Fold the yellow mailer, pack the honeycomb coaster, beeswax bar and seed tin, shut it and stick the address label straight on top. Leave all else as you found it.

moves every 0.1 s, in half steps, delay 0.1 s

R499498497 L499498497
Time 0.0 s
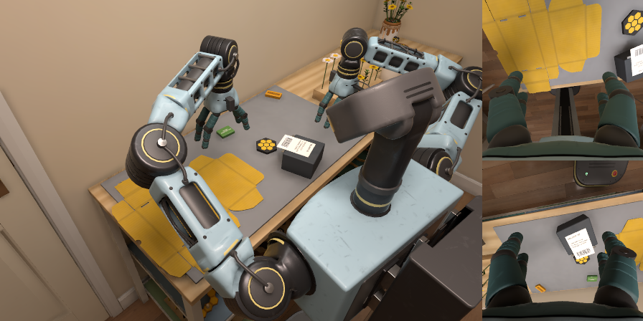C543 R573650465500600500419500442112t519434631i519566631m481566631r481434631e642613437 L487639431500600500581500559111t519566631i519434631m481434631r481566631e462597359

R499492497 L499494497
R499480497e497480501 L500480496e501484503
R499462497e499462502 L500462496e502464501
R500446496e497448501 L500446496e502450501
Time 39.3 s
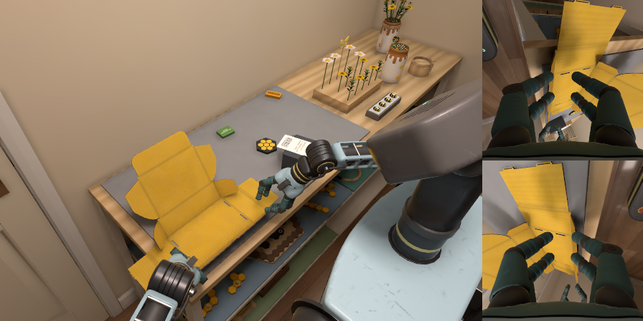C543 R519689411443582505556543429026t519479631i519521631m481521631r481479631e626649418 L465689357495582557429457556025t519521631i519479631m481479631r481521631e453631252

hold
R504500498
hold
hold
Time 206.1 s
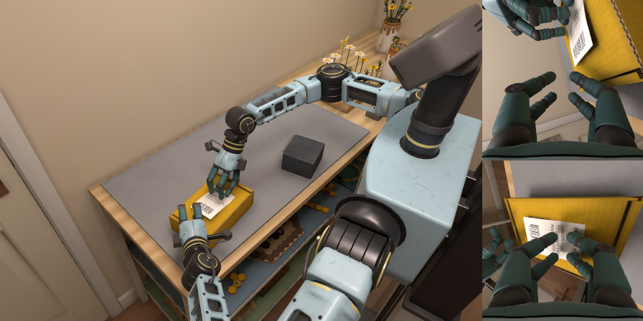C543 R483687419472588462552547571012t518486631i519513631m481514631r481486631e567628474 L463678392475528593498595470018t519517631i519483631m481483631r481517631e502637273

R480504468m500508502 L460452442e551518475
R473506460m500507502 L461444445i500496500e540510480
R470508458m500506502 L461442445e533506485
R470508458m500505502 L460442447e528508489
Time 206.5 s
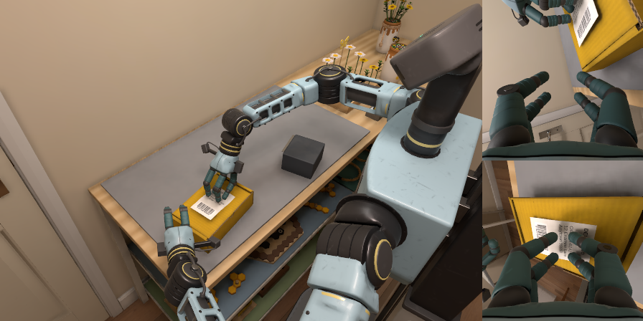C543 R481686415473588462552547572014t518486631i519516631m481516631r481486631e563628470 L456671382475529592498595470039t519528631i519472631m481473631r481527631e512642268

R471508456i500504501m500504502 L468450457e519504493
R471508456 L481468474e511504497
R473508457m500503501 Le503502499
R473506457i500504502m500503501
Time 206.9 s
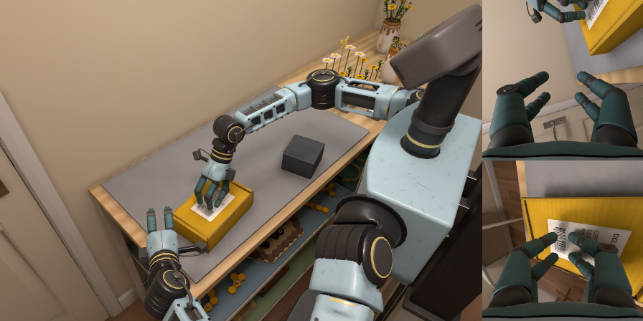C543 R475686408473589462552546572014t518486631i519516631m481517632r481486631e558628464 L450663374474529592498595470040t519528631i519472631m481472631r481528631e516642266

R473502460i500504502m500503501
R475496461m500502501
R480482468i500504502
R488464478
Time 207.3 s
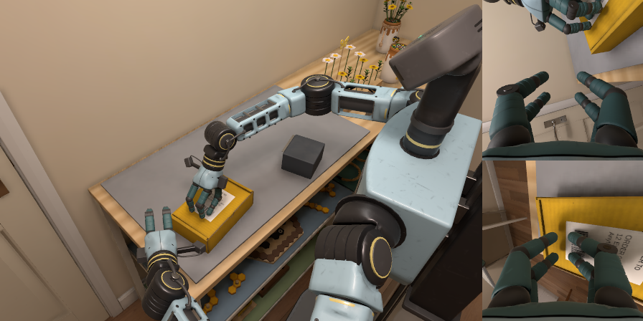C543 R470686401473589462552546572014t518486631i519516631m481517632r481486631e553628457 L450662374474528592498595470040t519528631i519472631m481472631r481528631e516643266

R505448503t500489500i500512500m500509499r500489500
R535442543t500486500i500511498m500511498r500486500
R558440576t500489500i500508498
R570442593i500503499m500504499r500494500
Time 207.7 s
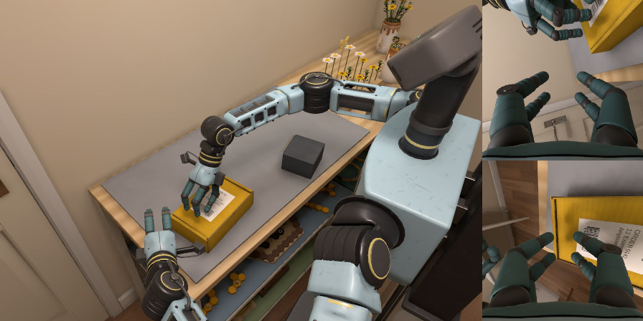C543 R470679401472588462552547571032t518477631i519525632m481524632r481478631e553625458 L450662373474528592498596470040t519528631i519472631m481472631r481528631e516643266

R574442598
R572444596
R574442598
R574444598
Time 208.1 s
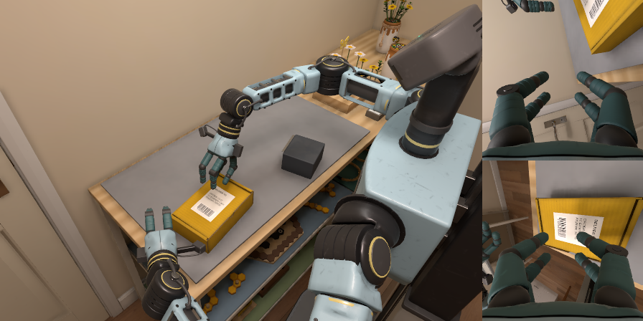C543 R482669418472588462552547571040t518472631i519528631m481528631r481472631e566621474 L450662374474528592498595470040t519528631i519472631m481472631r481528631e516643266

R564452582
R541470551
hold
hold
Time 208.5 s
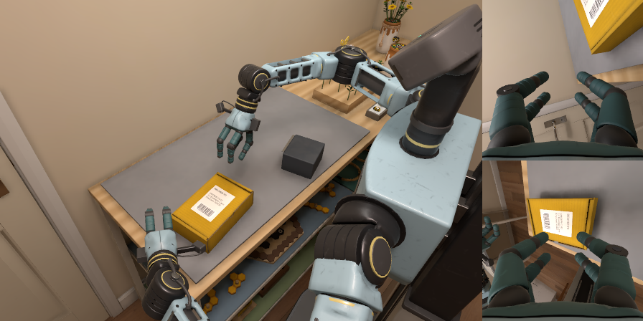C543 R493660432472588462552547571040t518472631i519528631m481528631r481472631e579618482 L450662374474528592498595470040t519528631i519472631m481472631r481528631e516643266

hold
hold
hold
hold
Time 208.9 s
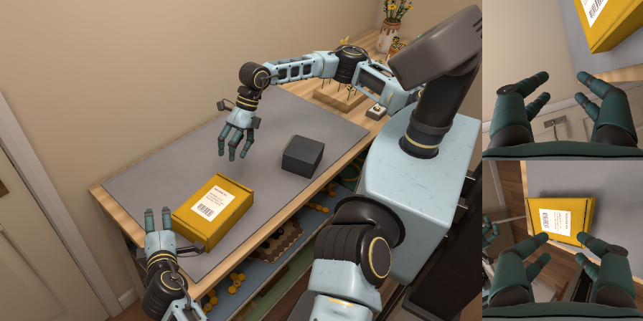C543 R493660432472588462552547571040t518472631i519528631m481528631r481472631e579618482 L450662374474528592498595470040t519528631i519472631m481472631r481528631e516643266

R505500503e500494500 L503498502
L503498502
hold
R503498502
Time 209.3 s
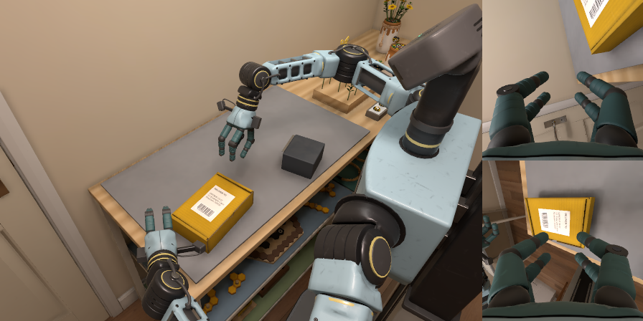C543 R493660433473588462552547571040t518472631i519528631m481528631r481472631e579617483 L450662374474528592498595470040t519528631i519472631m481472631r481528631e516643266

L504498500
hold
hold
hold
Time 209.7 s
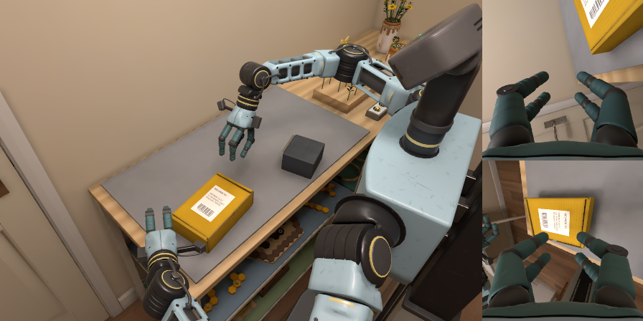C543 R493660433473588462552547571040t518472631i519528631m481528631r481472631e580617483 L450662374474528592498595470040t519528631i519472631m481472631r481528631e516642266

hold
hold
hold
hold
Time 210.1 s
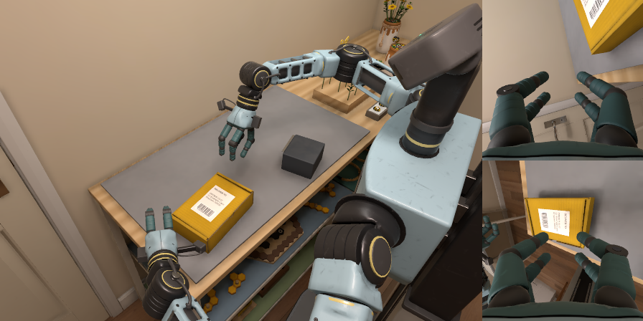C543 R493660433473588462552547571040t518472631i519528631m481528631r481472631e580617483 L450662374474528592498595470040t519528631i519472631m481472631r481528631e516642266

done
